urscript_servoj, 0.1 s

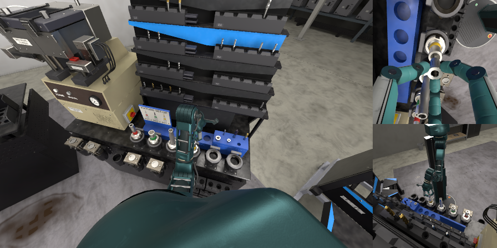R joints 40 25 123 -18 -110 -165, 373 -288 262, 1 0 -100, -39 92 0, 21, tips 0 -18 152, 16 9 152, -17 10 152. Torso joints 845. Base. Head -35 52. Camera 91 -43 835, 50 -35 -79, -57 -82 0
servoj([0.7004, 0.4419, 2.1470, -0.3133, -1.9251, -2.8812])
rq_move(219)
set_thumb([0.000, -0.018, 0.152])
set_index([0.016, 0.009, 0.152])
set_middle([-0.017, 0.010, 0.152])
set_torso([0.845])
set_base([0.000, 0.000, 0.0000])
set_head([-0.6118, 0.9100])

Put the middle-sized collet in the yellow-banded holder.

servoj([0.7010, 0.4290, 2.1407, -0.3105, -1.9070, -2.8751])
rq_move(244)
set_thumb([0.000, -0.010, 0.148])
set_index([0.004, 0.003, 0.146])
set_middle([-0.005, 0.003, 0.146])
set_head([-0.6091, 0.9100])
